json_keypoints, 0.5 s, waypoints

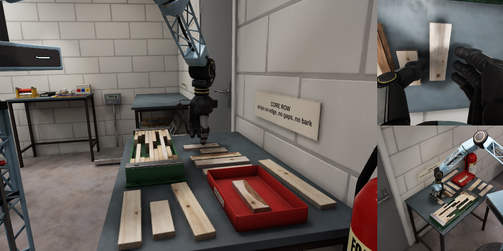R 625 457 59, -5 9 -99, -42 90 11, 50, tips 0 -38 176, 30 36 178, 0 36 178, -30 36 178. Camera 855 -523 336, -27 94 -22, 96 27 -3
{"arm": {"points": [631.2, 445.7, 177.8, 639.6, 425.5, 54.7, 610.2, 488.7, 62.3], "thumb": [0.0, -37.7, 175.8], "index": [30.3, 35.7, 178.0], "middle": [0.0, 35.7, 178.2], "ring": [-30.3, 36.3, 177.9]}}

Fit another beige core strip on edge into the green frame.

{"arm": {"points": [630.0, 444.2, 143.8, 639.1, 424.0, 20.7, 609.5, 487.9, 28.4], "thumb": [0.0, -38.8, 176.3], "index": [30.3, 36.1, 178.7], "middle": [0.0, 35.7, 178.5], "ring": [-30.3, 36.0, 178.6]}}
